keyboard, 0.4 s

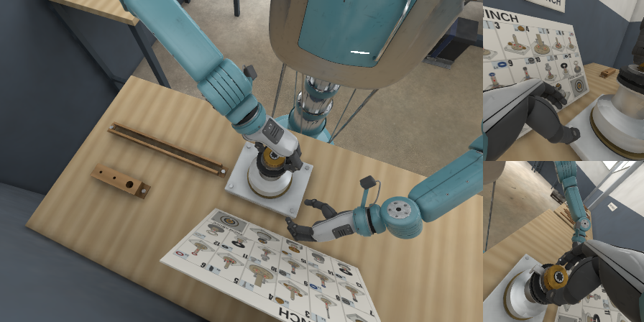R 58 519 213, 0 100 0, 87 0 -50, 56, tips 15 11 124, 21 82 126, 4 82 125. L 127 643 102, -51 71 49, 72 3 70, 54, tips 15 -12 124, 21 -81 125, 5 -81 126. Base. Camera 725, -3 93 36, 100 4 0

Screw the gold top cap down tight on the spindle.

R> f1 w2 q33 x1
